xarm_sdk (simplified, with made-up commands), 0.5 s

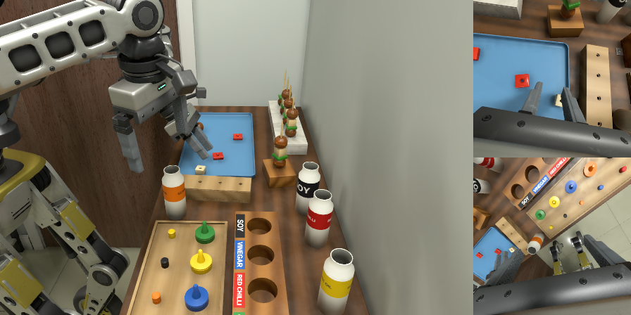R 497 -100 261, 1 9 -100, -24 -97 -9, 110. L 462 208 65, 57 4 -82, 8 -100 0, 35. Base. Camera 743 -558 551, -21 82 -53, 97 25 0
right.set_servo_cartesian([497.0, -99.7, 260.9, -174.7, 0.6, -14.0])
right.set_gripper_position(850)
left.set_servo_cartesian([461.6, 208.4, 64.5, 179.8, -35.2, 4.5])
left.set_gripper_position(270)
base.move(0.0, 0.0, 0.0)

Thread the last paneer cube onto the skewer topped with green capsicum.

right.set_servo_cartesian([497.1, -99.7, 260.8, -174.8, 0.6, -14.0])
left.set_servo_cartesian([453.6, 180.7, 62.5, 179.9, -35.2, 2.6])
